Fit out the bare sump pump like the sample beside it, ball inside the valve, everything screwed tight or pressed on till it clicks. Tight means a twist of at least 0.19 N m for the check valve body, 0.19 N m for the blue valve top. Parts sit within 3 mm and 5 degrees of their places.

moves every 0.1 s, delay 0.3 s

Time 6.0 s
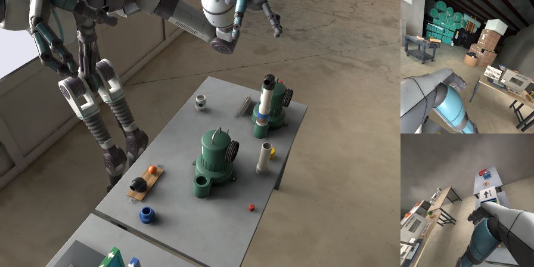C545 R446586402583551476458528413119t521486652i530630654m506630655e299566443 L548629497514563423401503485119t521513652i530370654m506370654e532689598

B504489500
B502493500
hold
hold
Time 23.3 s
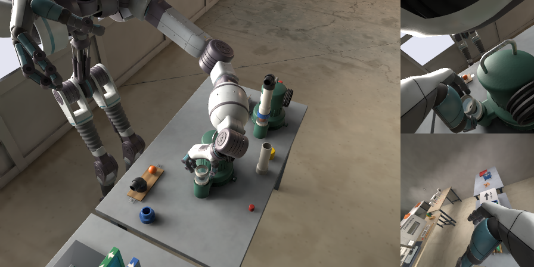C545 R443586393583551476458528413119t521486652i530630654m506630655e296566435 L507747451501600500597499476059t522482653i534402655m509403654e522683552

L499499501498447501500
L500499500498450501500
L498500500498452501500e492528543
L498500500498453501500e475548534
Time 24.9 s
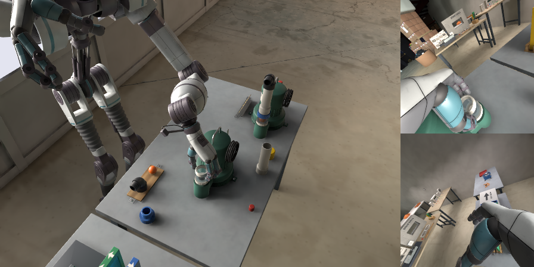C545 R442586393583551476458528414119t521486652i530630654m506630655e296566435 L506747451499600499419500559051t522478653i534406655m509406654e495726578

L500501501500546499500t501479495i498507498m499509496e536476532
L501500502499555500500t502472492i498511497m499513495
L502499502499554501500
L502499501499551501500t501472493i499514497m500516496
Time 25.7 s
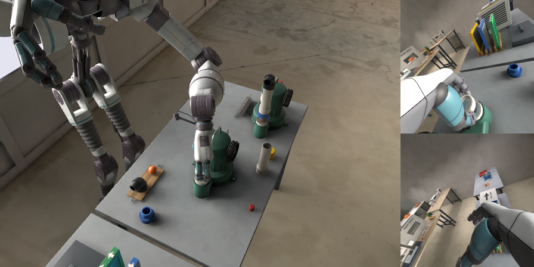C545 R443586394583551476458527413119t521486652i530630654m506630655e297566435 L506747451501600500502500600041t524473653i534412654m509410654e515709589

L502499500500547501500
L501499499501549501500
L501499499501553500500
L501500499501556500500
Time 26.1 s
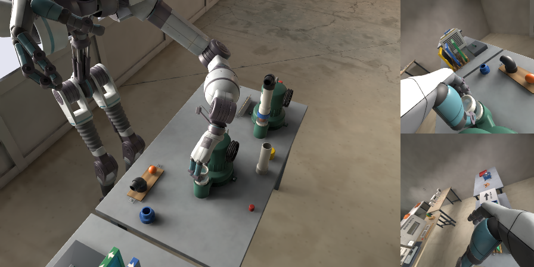C545 R443586393583551476458527413119t521486652i530630654m506630655e297566435 L506747451501600499561500579041t523473653i534412655m509410655e521699580

L501500498501558500500e496469438
L500499498501558499500
L500499498501558499500e489468442
L500499498501559499500
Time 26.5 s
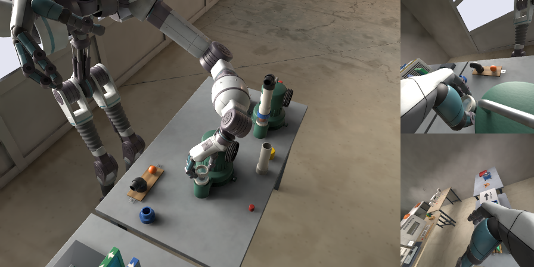C545 R443586393583551476458527414119t521486652i530630654m506630655e297565435 L506748452500600498599501517041t523473653i534413655m509410655e521691559

L500499498501560498500
L499499498501560498500e488476462
L499499498501553498500e494474473
L499499499501532499500
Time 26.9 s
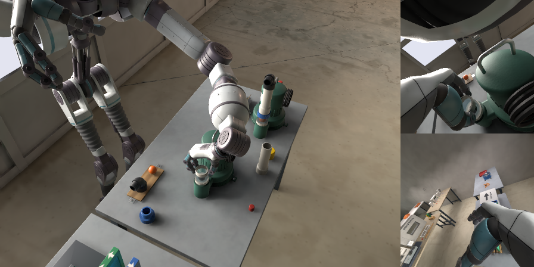C545 R443586393583551476458527414119t521486652i530630654m506630655e297565435 L507748451499600498580500440041t523473653i534413655m509410655e516680539

L499499500500512499500
L499499500500502499500
hold
Lt499481496i499508498m500510497
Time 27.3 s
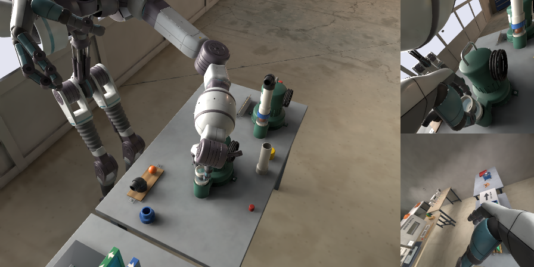C545 R442586393583551476458528413119t521486652i530630654m506630655e297565435 L507748451499600500533500406041t523474653i534413655m509411655e515674532

Lt500495499i500502499m500503499e502495500
Lt500501500i500499500m500499500e504491499
L499499500499499500500
Lt500501500i500499500m500499500e503492499
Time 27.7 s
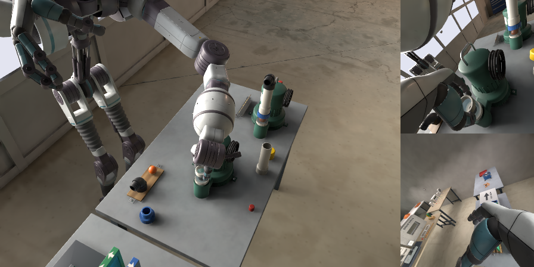C545 R443586393583551476458528413119t521486652i530630654m506630655e296566435 L507747451499600500532500405042t523474653i534413655m509411655e515673531

L500500500500498500500m500499500e503490499
L500500500500492500500t499503500i500496500m500496500e504487499
L500501501500472500500t499506500i499492500m500493500e510487506
L501499500500452500500t498507500i499491500e515495519
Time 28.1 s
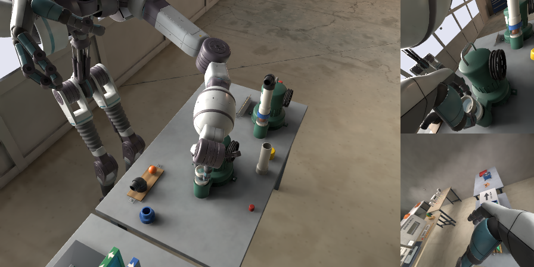C545 R443586393583551476458528413119t521486652i530630654m506630655e296565435 L507747451500600499533499406046t523476653i535411655m509409655e516669531

L502500501500442501500t499503500i499495500m500497500
L501500502499441502500i500499500
L501500502499441502500t500499500i500501500
L500499501499440502500
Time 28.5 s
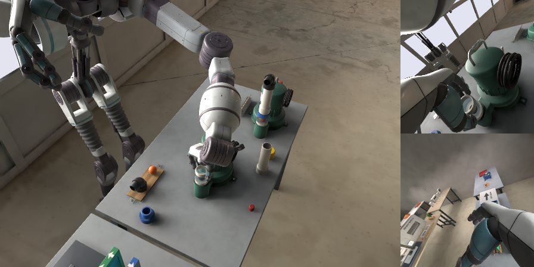C545 R442586393583551476458528413119t521486652i530630654m506630655e296566435 L506747451501600500571499430060t522482653i534402655m509402655e521668537

L499499501499440502500e520515564
L500499501499442501500
L500499500498447501500e515504557
L499500500498452501500
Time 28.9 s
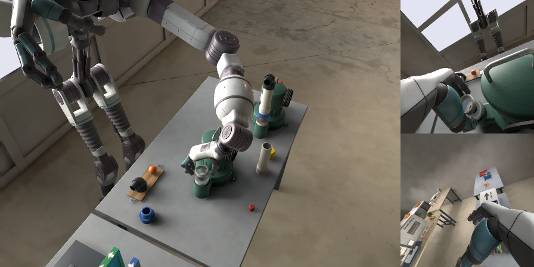C545 R443586393583551476458528413119t521486652i530630654m506630655e296566435 L506748451501600501600499505059t522482653i534403655m509402655e529675560

L499500500498456501500
L499500500498459501500e504507536
L499500500498461501500e496522532
L499500500498461500500e485540528
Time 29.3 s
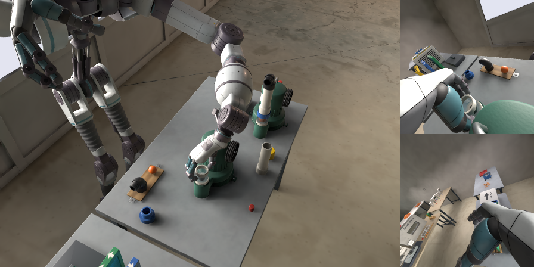C545 R443586394583551476458528413119t521486652i530630654m506630655e296566435 L506747451501600501571499570059t522482653i534403655m509402655e534676578

L499500500499460500500e474555522
L500500500499458500500e471553514
L501501500499456499500
L502499499499454498500
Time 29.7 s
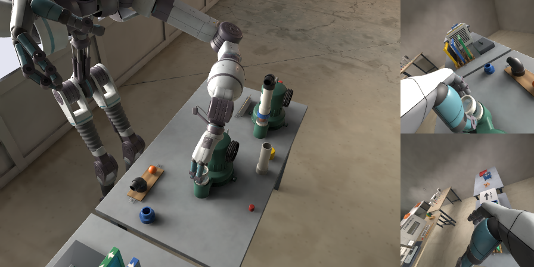C545 R443586393583551476458528413119t521486652i530630654m506630655e296566435 L506747451499600500524500597059t522482653i534403655m509402655e529689589

L501500499500451499500
L500500499500447499500
L500500499500443499500e465534461
L500500499501441498500
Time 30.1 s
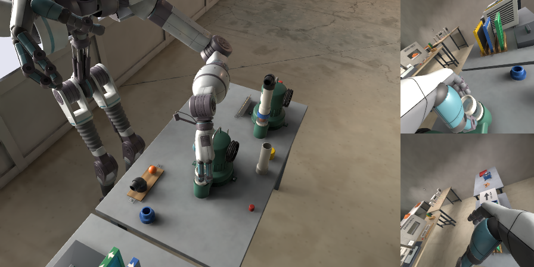C545 R442586393583551476458528413119t521486652i530630654m506630655e296566435 L506747451498600499463500593059t522482653i534403655m509402655e518705588

L501500499501447498500t500498500i500503500m500503500
L499499499501468498500t500494500i500506500m500507500e477511468
L500499500t500491500i500509500m500510500
Lt500489500i500510500m500511500
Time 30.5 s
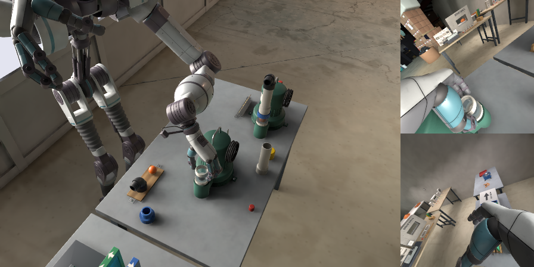C545 R443586393583551476458527413119t521486652i530630654m506630655e297566435 L506748451498600498408499540059t522482653i534403655m509402655e504717572

L501501502501508499500t500494500i500505500m500506500
L501501501501529499500t499500500i500501500m500502499
L500501501501548500500t500488498i499506499m500507497e534479543
L500501501500558500500t501477494i498511497m499512495
